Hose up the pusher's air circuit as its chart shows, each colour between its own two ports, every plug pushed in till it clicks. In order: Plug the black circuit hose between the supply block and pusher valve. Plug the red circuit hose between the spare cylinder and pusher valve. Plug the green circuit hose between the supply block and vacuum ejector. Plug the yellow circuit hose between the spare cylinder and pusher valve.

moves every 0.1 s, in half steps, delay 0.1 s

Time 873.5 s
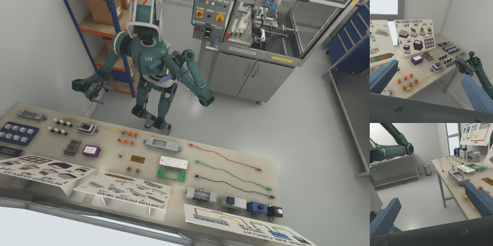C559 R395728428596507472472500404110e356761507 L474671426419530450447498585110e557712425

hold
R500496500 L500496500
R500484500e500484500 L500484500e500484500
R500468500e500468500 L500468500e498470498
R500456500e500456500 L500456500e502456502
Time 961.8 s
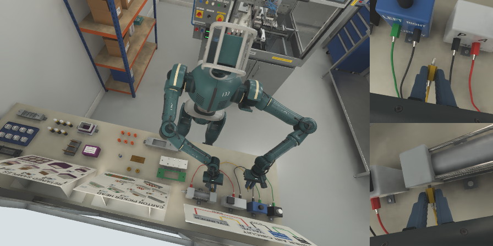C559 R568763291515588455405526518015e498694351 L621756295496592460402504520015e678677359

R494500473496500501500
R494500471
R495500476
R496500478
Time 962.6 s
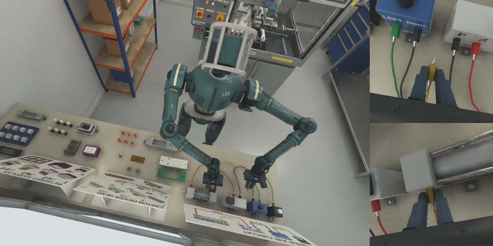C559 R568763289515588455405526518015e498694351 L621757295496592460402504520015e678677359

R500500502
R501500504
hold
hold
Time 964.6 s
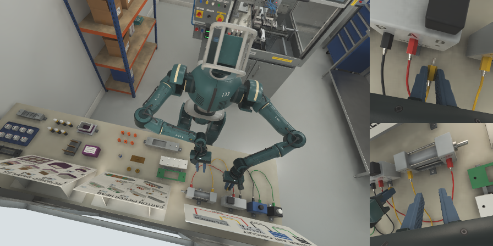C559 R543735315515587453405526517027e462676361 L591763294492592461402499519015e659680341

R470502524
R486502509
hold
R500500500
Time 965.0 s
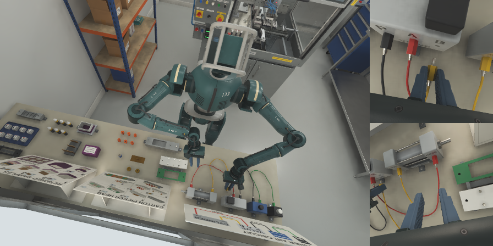C559 R538735319515587453405526518027e458676363 L591763294492592461402499520015e659680341

hold
R500500500 L500500498
L499500494
L498500490
L496500489
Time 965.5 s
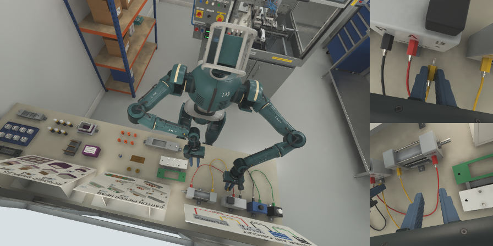C559 R538735319515587453405526518027e458676363 L591763293492592461402499520015e659680340

L496500489
L498500488502500500500
L498500490
L498500488
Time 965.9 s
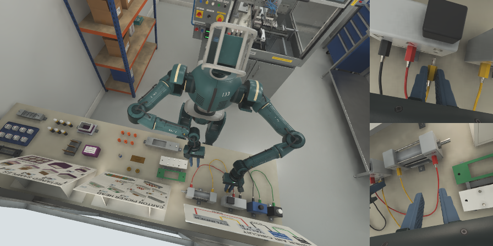C559 R538735319515587453405526518027e458676363 L590763291492592461402499520015e657680339

L498500488
L498500490
L498500490
L498500488
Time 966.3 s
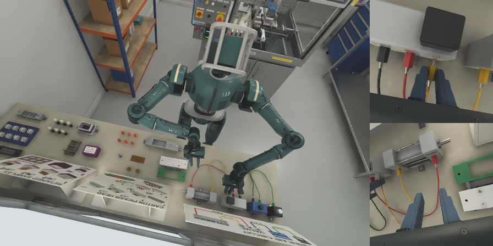C559 R538735319515587453405526518027e458676363 L590763288492592462402499520015e656681339

L497500486
L497500484
L496502480
L496502480
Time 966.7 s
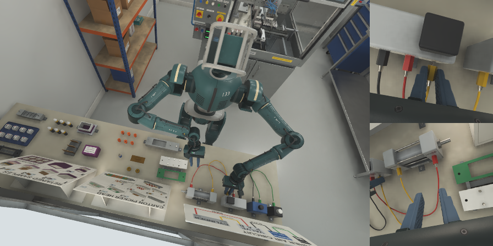C559 R538735319515587453405526518027e458676363 L589763287492592462402499520015e655681338

L496502478
L495502475
L494502473
L496502478
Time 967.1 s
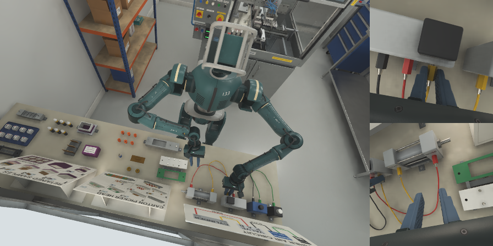C559 R538735319515587453405526518027e458676363 L589763286492593463402500520015e654681337

L495502476
L496502480
L497502486
L498502490
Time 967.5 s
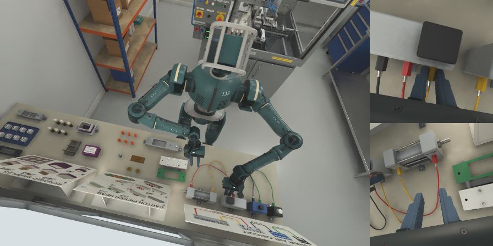C559 R538735319515587453405526518027e458676363 L589763286492593463402500520015e654681337

L499502494
L500500498
L500500502
L501500504
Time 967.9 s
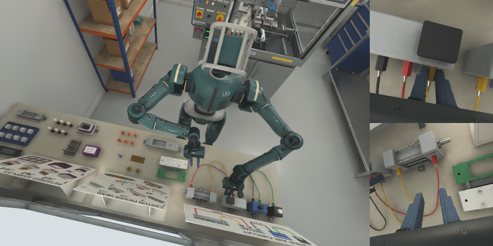C559 R538736319515587453405526518027e458676363 L589763286492592462402500520015e655681338

hold
hold
L501500504500500500512
hold
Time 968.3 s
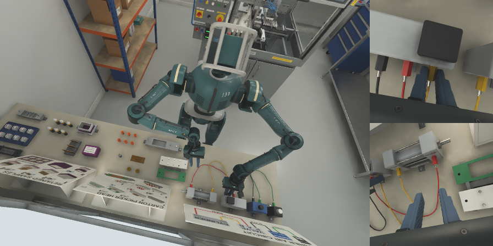C559 R538735319515587453405526518027e458676363 L589763286492592461402499520015e655681338

hold
hold
L500494502
L502476512
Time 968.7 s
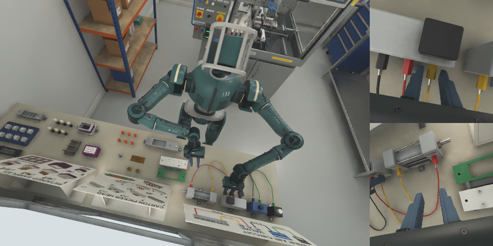C559 R538735319515587453405526518027e458676363 L589763286492592461402499520027e656681338

L504454520
L508434529
L510422537
L513416544e536458527
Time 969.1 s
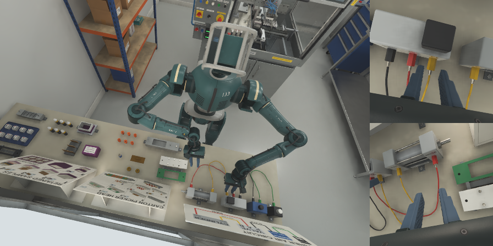C559 R538735319515587453405526518027e458676363 L591752291492592461402499520027e661675342

L516422548e539462531
L519440551e533474530
L519462553
L516484546
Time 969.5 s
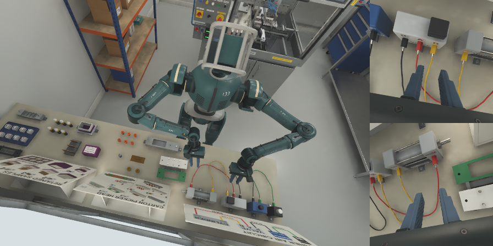C559 R538736319515587453405526518027e458676363 L594737302492592461402499520027e669669349

L511496533
L505502515
L503502504
hold
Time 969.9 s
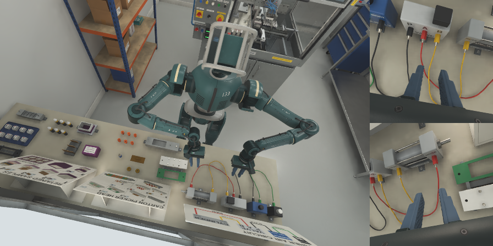C559 R538735319515587453405526518027e458676363 L596736308492592461402499520027e671669351

hold
hold
hold
hold
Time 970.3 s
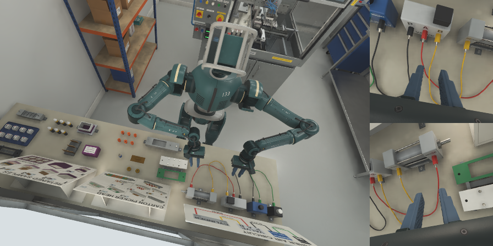C559 R538735319515587453405526518027e458676363 L596736308492592461402499520027e671669351

hold
hold
hold
hold
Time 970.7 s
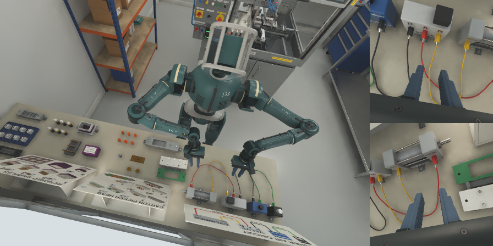C559 R538735319515587453405526518027e458676363 L596736308492592461402499520027e671669351

done
